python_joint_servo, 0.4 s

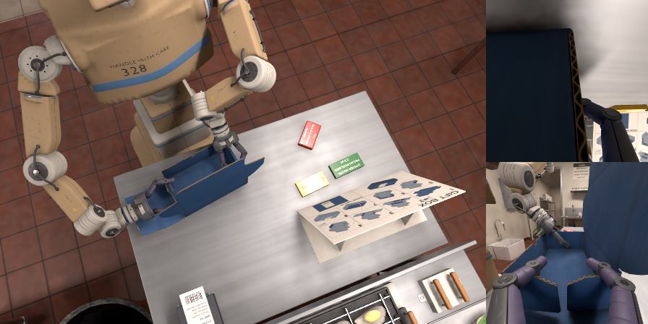R joints 51 34 -72 53 -45 62 110, 422 -124 903, 0 100 -8, 100 0 -3, 62, tips 0 -40 146, 0 39 147. L joints 86 -5 -126 103 -75 -54 118, 430 104 844, 70 2 -71, -2 100 1, 5, tips 0 13 145, 0 -8 143. Torso joints 518. Base. Camera 777 -82 2081, -27 16 -95, 48 88 1
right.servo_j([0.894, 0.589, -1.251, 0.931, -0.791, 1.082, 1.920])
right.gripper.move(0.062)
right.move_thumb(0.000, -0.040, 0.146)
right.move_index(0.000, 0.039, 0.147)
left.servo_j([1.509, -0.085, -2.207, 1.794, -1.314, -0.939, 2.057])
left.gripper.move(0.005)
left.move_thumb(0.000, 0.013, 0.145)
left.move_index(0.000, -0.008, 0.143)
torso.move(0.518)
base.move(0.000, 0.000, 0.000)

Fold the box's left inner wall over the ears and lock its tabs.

right.servo_j([0.894, 0.583, -1.258, 0.918, -0.795, 1.087, 1.928])
right.move_thumb(0.000, -0.039, 0.146)
right.move_index(0.000, 0.038, 0.146)
left.servo_j([1.476, -0.097, -2.241, 1.764, -1.290, -0.983, 2.057])
left.gripper.move(0.000)
left.move_thumb(0.000, 0.006, 0.142)
left.move_index(0.000, -0.002, 0.140)
torso.move(0.517)
